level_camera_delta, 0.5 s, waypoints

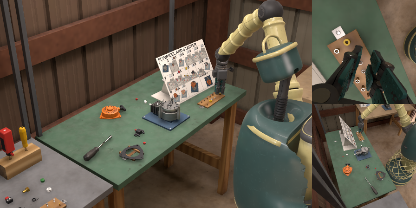R 382 1218 2259, 0 100 -1, 10 -1 -99, 19. Base. Camera 1279, 0 50 86, 100 0 0

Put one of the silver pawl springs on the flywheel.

R494535501501501501500 B500500500
